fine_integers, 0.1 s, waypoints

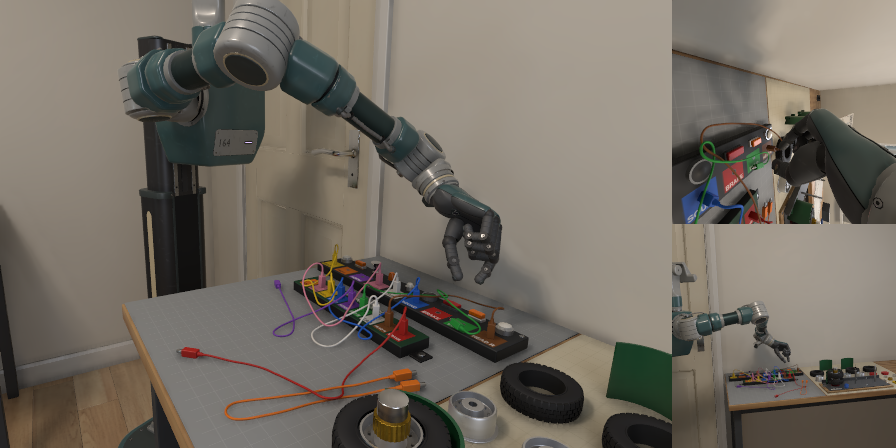R 675 -80 88, 12 -59 -80, 98 20 0, 6, tips 15 32 124, 15 62 125, 6 44 74, -10 40 66, -22 39 60. Base. Camera 810 -708 293, -50 84 -21, 86 52 3
67455,-8048,8807,16413,20081,-5455,642,1523,3157,12418,1529,6245,12511,634,4352,7382,-1022,3982,6609,-2169,3888,5982,0,0,0

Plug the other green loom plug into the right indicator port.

67379,-8847,9614,18255,19535,-5298,684,1517,3144,12420,1567,6281,12524,626,4402,7363,-1040,4062,6523,-2142,3891,5997,2,9,8
